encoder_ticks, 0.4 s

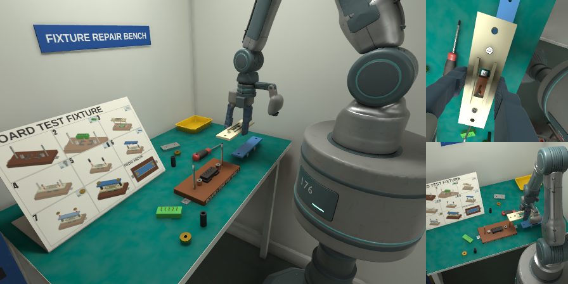R joints 60 26 135 4 19 -102, 222 -324 141, 2 1 -100, -61 79 -1, 55. Torso joints 258. Base. Camera 589 408 483, -29 -85 -43, -95 32 0
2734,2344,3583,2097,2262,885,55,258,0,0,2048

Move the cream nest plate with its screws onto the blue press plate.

2875,2356,3554,2061,2278,778,49,258,0,0,2048
